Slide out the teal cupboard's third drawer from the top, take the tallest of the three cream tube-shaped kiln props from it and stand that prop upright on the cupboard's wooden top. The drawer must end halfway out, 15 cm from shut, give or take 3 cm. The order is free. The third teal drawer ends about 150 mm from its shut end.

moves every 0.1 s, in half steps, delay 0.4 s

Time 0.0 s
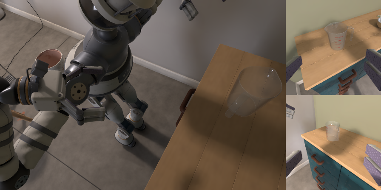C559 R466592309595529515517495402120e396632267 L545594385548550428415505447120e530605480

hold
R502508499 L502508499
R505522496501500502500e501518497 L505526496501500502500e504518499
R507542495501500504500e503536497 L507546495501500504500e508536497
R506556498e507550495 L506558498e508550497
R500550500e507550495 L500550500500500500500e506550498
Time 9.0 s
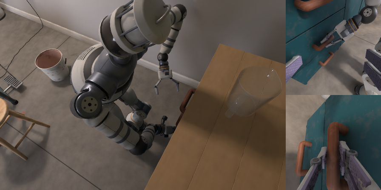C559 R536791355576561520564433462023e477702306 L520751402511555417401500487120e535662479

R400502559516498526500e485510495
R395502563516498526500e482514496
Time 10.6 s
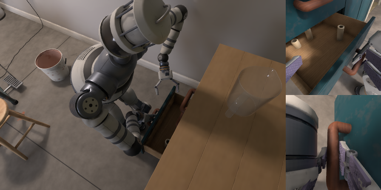C559 R494791380553577534581465453023e471707306 L521751399510554416401500488120e537663478

L519530398500514500500
L513536400500514500500
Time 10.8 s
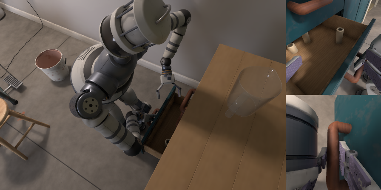C559 R494791380553577534581465453023e471707306 L523753392505553415400498492117e541666472

L503542401501514497500
L495550406503514497500
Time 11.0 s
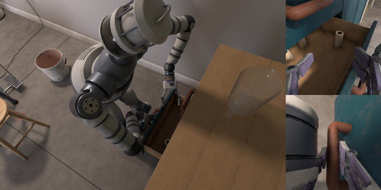C559 R494791380553578534581465453023e471707306 L525756382501552415400498497079e546670464

L482558413505514496500
L473562423507514495500
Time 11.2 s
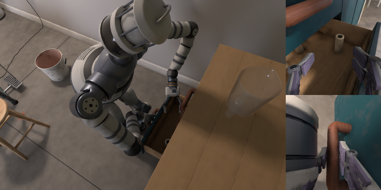C559 R494791380553578534581465453023e471707306 L526758374498552414400498501080e550673456

L470558439508512497500
L475546454506510498500
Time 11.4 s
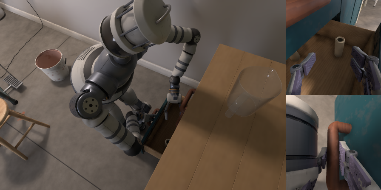C559 R494791380553578534581465453023e471707306 L527763362493551415400498507074e552677447

L485528476
L495512491504502499500
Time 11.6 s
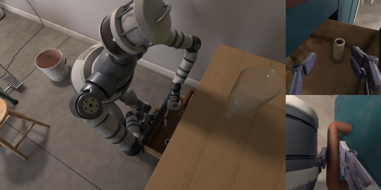C559 R494791380553578534581465453023e471707306 L525769354489553416401499512074e552682437

hold
hold
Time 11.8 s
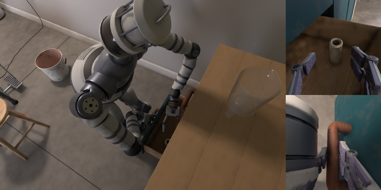C559 R494791380553578534581465453023e471707306 L522774348486554417401500516074e551686429

hold
hold
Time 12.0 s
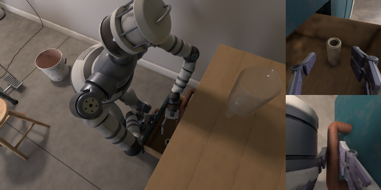C559 R494791380553578534581465453023e471707306 L520776345485555418402500518074e550689425

L494518477
L489536451
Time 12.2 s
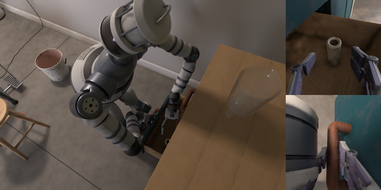C559 R494791380553578534581465453023e471707306 L521776345485556418402500518074e550689425

L484546431
L487544433
L490536446
